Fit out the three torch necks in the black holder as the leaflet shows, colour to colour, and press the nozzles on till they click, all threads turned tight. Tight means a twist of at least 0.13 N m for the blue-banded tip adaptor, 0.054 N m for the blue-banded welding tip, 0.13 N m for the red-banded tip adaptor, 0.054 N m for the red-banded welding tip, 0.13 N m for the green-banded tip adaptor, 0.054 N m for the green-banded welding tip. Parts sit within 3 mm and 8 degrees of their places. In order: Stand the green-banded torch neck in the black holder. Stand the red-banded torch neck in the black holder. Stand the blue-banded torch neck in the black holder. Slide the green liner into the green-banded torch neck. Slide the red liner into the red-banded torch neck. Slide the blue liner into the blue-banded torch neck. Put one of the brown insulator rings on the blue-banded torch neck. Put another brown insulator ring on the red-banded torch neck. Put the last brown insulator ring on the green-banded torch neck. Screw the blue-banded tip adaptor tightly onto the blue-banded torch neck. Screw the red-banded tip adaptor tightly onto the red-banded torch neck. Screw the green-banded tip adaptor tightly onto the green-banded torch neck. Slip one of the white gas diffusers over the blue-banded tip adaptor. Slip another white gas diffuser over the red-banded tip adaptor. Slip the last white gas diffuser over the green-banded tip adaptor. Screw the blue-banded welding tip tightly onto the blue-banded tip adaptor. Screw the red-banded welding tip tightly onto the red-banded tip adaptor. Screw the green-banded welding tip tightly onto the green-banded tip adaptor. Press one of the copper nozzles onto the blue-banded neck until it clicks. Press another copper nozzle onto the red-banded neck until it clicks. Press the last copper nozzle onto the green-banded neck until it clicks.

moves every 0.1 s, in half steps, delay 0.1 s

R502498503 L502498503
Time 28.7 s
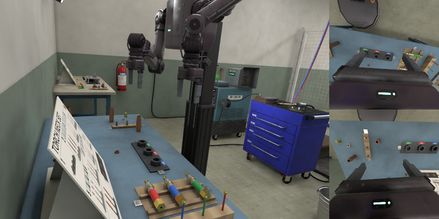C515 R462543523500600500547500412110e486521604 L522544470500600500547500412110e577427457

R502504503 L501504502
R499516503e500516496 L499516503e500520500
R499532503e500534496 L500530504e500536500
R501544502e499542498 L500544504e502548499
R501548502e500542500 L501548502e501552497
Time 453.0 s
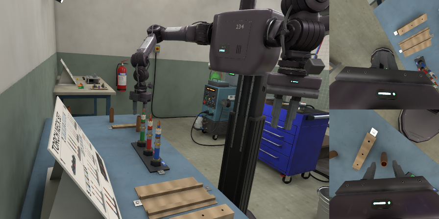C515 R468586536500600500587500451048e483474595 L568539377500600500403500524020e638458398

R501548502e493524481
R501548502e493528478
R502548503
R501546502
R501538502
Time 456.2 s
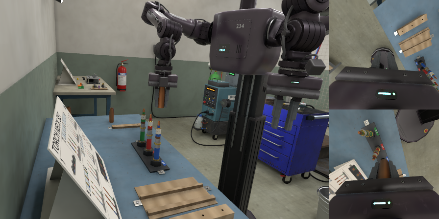C515 R495551461500600501599499512026e479455531 L568539376500600500403500524020e638458398

R500488417498484501500e545502422
R500518441498486501500e535518440
R499540465498488501500e524530456
R497540488498492501500e511530476
R498528501498494501500e502526489
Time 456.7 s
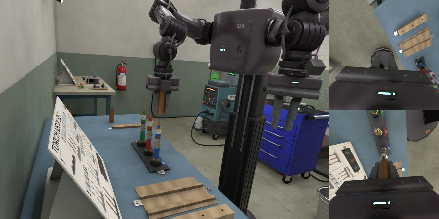C515 R495554443500600501597500526026e490455513 L568539376500600500403500524020e638458398

R502514506
hold
hold
hold
R499498503
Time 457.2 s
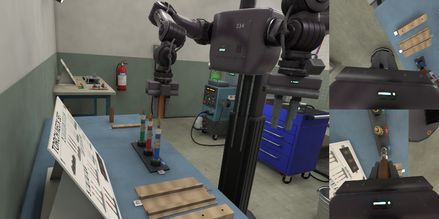C515 R495557443500600500596500528026e490458512 L568539377500600500403500524020e638458398

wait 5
R500498504
hold
hold
R500496504
hold
hold
R500498504
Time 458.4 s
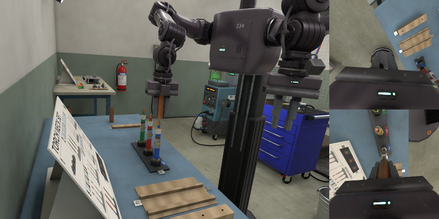C515 R495557443500600500596500528026e489458513 L568539377500600500403500524020e638458398

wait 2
R501518502
R502538499499500498500
R500544500
R499540503
R500530504
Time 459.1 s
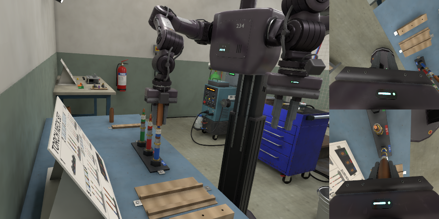C515 R494565443500600500596499528026e490463511 L568539376500600500403500524020e638458398

R502518503
R502508503
hold
hold
R500514504
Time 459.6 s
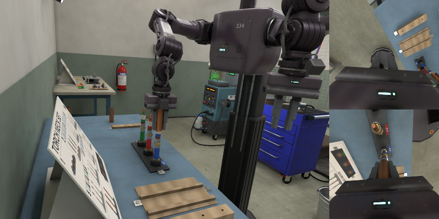C515 R495569443500600500596500528026e490466510 L568539377500600500403500524020e638458398

R500532504
R502540503
R499536503
R499526503
R502518503
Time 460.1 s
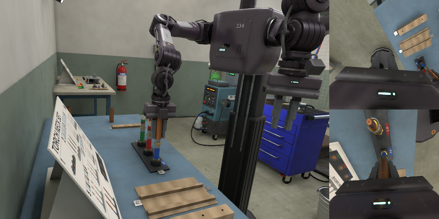C515 R494578443500600500596500528026e491472509 L568539377500600500403500524020e638458398

R502516503
R500520504
R499518503e510510489
R500520504
R500518504
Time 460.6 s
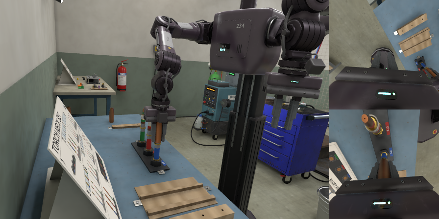C515 R495581443500600500596500528026e492474508 L569539377500600500403500524020e638458398

hold
hold
R500506504
R500500504500500500514
hold
hold
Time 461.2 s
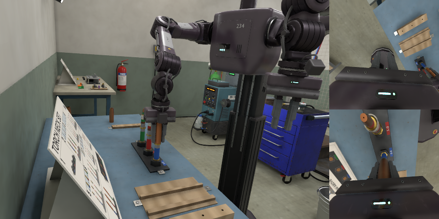C515 R495582443500600500596500528026e492474508 L568539376500600500403500524020e638458398

hold
hold
hold
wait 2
R501472502
R501442502
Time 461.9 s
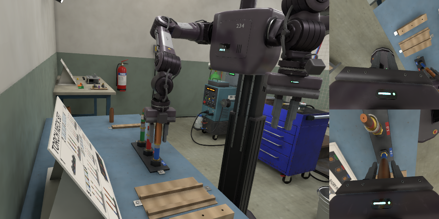C515 R495582443500600500596500528040e492474508 L568539377500600500403500524020e638458398

R499412503
R502398506e492436514
R500404504
R502420503
R500446504
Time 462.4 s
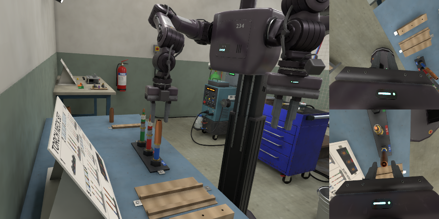C515 R495559443500600499596500528040e490460512 L568539377500600500403500524020e638458398

R499466503
R501484502
R502494503
hold
hold
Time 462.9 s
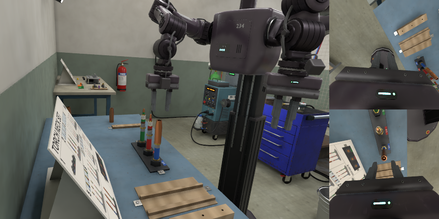C515 R495551443500600500596500528040e490456513 L568539377500600500403500524020e638458398

hold
B504494500
B512484500
B520474500
B526465500
B531457500
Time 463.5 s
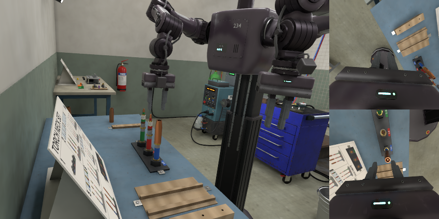C515 R489550445500600500596500528040e482456516 L562539378499600500403499524020e630458400

B534453500
B535451499
B535453499
B532457500
B527463500
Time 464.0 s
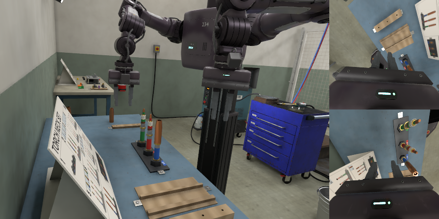C515 R456551454500600500596500528040e452456525 L530539388500600500403500524020e600458409

B521470500
B515480500
B507491500
hold
hold
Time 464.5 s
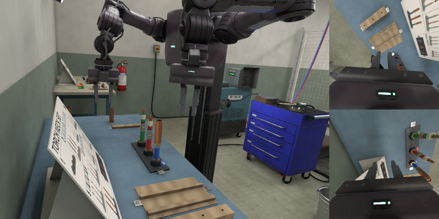C515 R439551459501600500596499528040e435455529 L512538393500600500403500524020e584458414

hold
hold
hold
hold
hold
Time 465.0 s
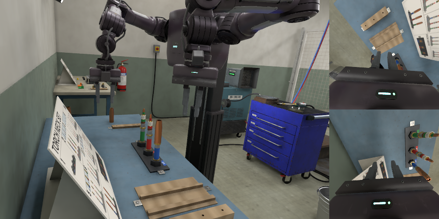C515 R440551459500600500596500528040e435456529 L514539392500600500403500524020e583458414

hold
hold
R486504523500506500508
R464510549500516500500
R443516574500524500500
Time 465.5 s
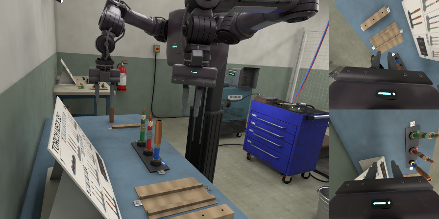C515 R439551460500600500597500526040e434456531 L514539392500600500403500524020e583458414

R429518593500528500500
R424520600500532500500e458510586
R427522601500534500500e466506585
R427522601500534500500e474506585
R424520600500534500500
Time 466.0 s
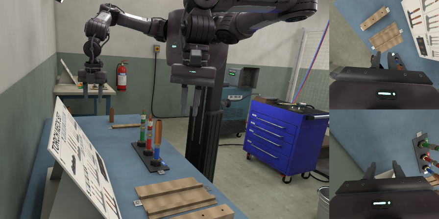C515 R420557485500600500600500498048e422458553 L513539393500600500403500524020e583458414

R422522601500534500500
R422524601500532500500
R422524601500532500500e496512569
R425522602500534500500e501508561
R425520602501534502500
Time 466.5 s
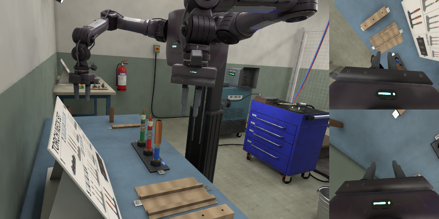C515 R399564512500600500594499467048e419462577 L514539393500600500403500524020e583458414

R424522600501534502500
R423522599500534500500
R426524599500532500500
R428526595501530502500
R435530588501530502500
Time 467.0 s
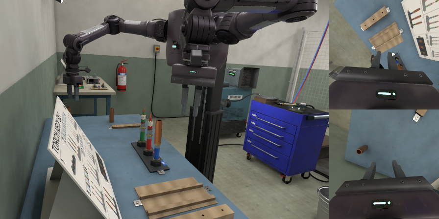C515 R378570540500600500579500438048e421466591 L514539393500600500403500524020e583458414

R448534571500526500500
R461536551498520501500
R479532527499514503500
R495524510501508502500
R501512502
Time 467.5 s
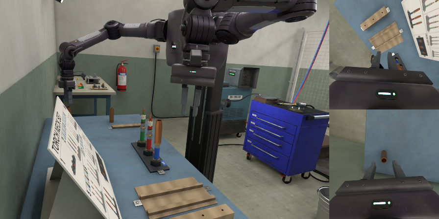C515 R365580557500600500563500423048e421473592 L513539393500600500403500524020e583458414

R503502501500502500500
hold
hold
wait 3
R502498499
hold
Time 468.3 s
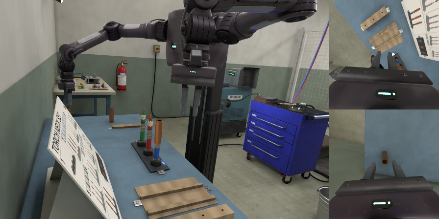C515 R364582557500600500562500421048e420474591 L514539393500600500403500524020e583458414

hold
hold
R504518500
R506538498
R506548498
